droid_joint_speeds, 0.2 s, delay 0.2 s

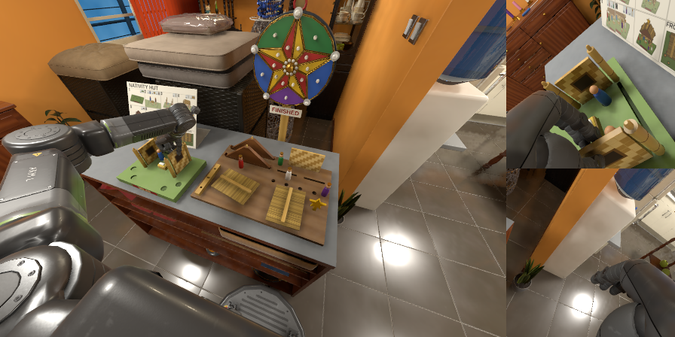R joints 7 117 24 107 -75 77 -144, 382 -396 461, 0 0 -100, 98 -17 0, 96, tips 15 -12 123, 21 106 124, 4 106 125, -13 107 122, -28 104 102. L joints 85 63 -96 84 53 -95 113, 475 531 126, -1 3 -100, 1 -100 -3, 3, tips 14 -35 124, 24 -53 126, 6 -54 125, -10 -43 56, -22 -42 51. Torso joints 335. Base. Head 20 46. Camera 73 28 606, 64 24 -73, 34 -94 -1

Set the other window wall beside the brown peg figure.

[0.00, 0.00, 0.00, 0.00, 0.00, 0.00, 0.00, 0.00, 0.000, 0.000, 0.000, 0.000, 0.000, 0.000, 0.000, 0.000, 0.000, 0.000, 0.000, 0.000, 0.000, 0.000, 0.000, -0.06, 0.08, 0.00, 0.13, -0.06, 0.08, 0.13, 1.00, 0.000, 0.000, 0.000, 0.000, 0.000, 0.000, 0.000, 0.000, 0.000, 0.000, 0.000, 0.000, 0.000, 0.000, 0.000, 0.000, 0.000, 0.000, 0.00, 0.00, 0.00]
